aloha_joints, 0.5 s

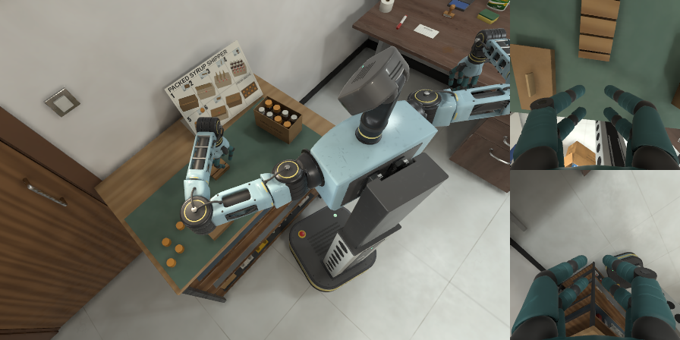R joints 77 125 -88 97 -84 80 -10, 189 -646 169, 0 0 -100, -95 32 0, 20, tips 19 -18 131, 19 18 131, -19 18 131, -19 -18 131. L joints 77 89 -77 122 -90 90 -32, 377 365 188, 1 0 -100, 42 -91 0, 25, tips 18 20 132, 19 -21 131, -19 -21 131, -19 21 131. Torso joints 779. Base. Camera -236 411 1148, 46 -12 -88, -46 -88 -12
[1.346, 1.551, -1.338, 2.135, -1.577, 1.570, -0.553, 0.23, 0.018, 0.020, 0.132, 0.019, -0.021, 0.131, -0.019, -0.021, 0.131, -0.019, 0.021, 0.131, 1.344, 2.183, -1.540, 1.687, -1.460, 1.404, -0.182, 0.18, 0.019, -0.018, 0.131, 0.019, 0.018, 0.131, -0.019, 0.018, 0.131, -0.019, -0.018, 0.131, 0.779, 0.000, 0.000, 0.000]

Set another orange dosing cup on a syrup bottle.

[1.363, 1.938, -1.446, 2.104, -1.544, 1.476, -0.949, 0.23, 0.018, 0.020, 0.132, 0.019, -0.021, 0.131, -0.019, -0.021, 0.131, -0.019, 0.021, 0.131, 1.343, 2.184, -1.536, 1.688, -1.460, 1.407, -0.181, 0.18, 0.019, -0.018, 0.131, 0.019, 0.018, 0.131, -0.019, 0.018, 0.131, -0.019, -0.018, 0.131, 0.777, 0.000, 0.000, 0.000]
